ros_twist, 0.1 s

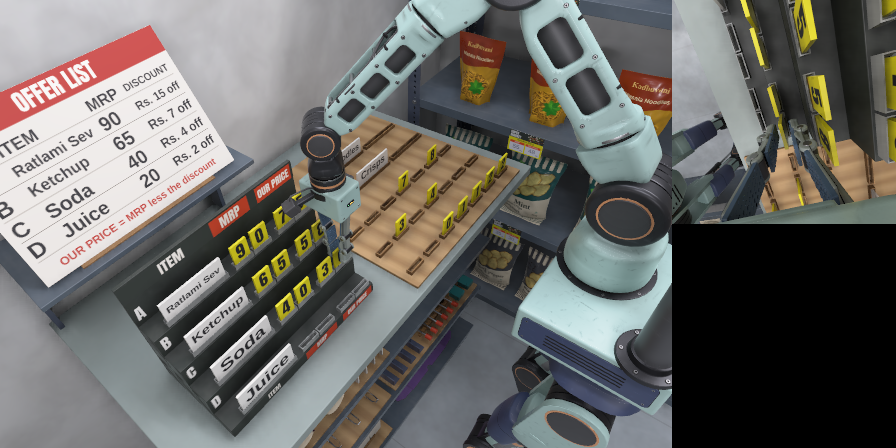R 456 194 126, -1 -1 -100, 100 2 -1, 20. Base. Camera -25 639 847, 52 -48 -70, -75 -66 -10

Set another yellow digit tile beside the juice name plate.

twist: {linear: {x: 0.000, y: 0.000, z: 0.120}, angular: {x: 0.00, y: 0.00, z: 0.00}}
gripper: {position: 0.020}
cmd_vel: {linear: {x: 0.000, y: 0.000}, angular: {z: 0.00}}
